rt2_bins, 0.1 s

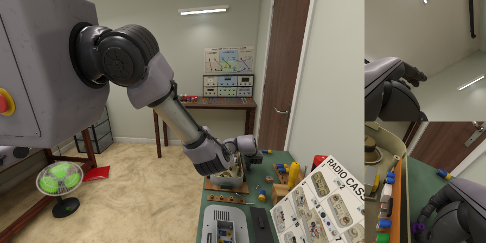R 520 -573 24, 5 -2 -100, 87 -50 5, 0, tips 15 36 124, 21 59 125, 5 44 66, -12 41 59, -27 39 53. L 311 270 381, 98 -14 -16, -17 -4 -98, 96, tips 15 12 123, 26 -105 124, 5 -106 125, -16 -106 122, -40 -102 103. Base. Camera -321 -391 590, 92 17 -35, 17 -98 -4

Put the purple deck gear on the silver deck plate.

0 129 132 142 128 129 133 254 128 128 128 128 128 128 128 128 128 128 128 128 128 128 128 128 128 128 128 128 128 0 128 128 128 128 128 128 128 128 128 128 128 128 128 128 128 128 128 128
